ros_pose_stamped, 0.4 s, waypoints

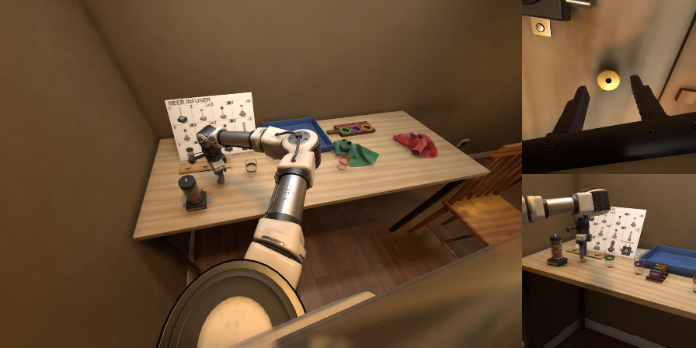R 797 4 49, 0 0 -100, 97 26 0, 54. Camera 245 -23 660, 63 -20 -75, -30 -95 0
pose: {position: {x: 0.7974, y: 0.0037, z: 0.0488}, orientation: {x: -0.608, y: -0.794, z: -0.001, w: 0.001}}
gripper: {position: 0.0543}

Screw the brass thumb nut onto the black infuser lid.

pose: {position: {x: 0.7967, y: 0.0035, z: 0.0177}, orientation: {x: -0.608, y: -0.794, z: -0.002, w: 0.000}}
